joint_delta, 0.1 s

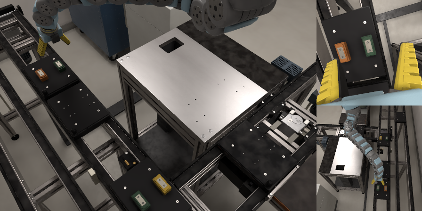R joints 53 32 -30 -4 -6 -22 -132, 817 -167 1011, 23 -18 -96, -63 -78 0, 92. Torso joints 338. Base. Camera 185 653 1800, 13 -60 -79, -98 -20 -1

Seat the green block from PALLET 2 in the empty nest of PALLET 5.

R519503489505517490498501
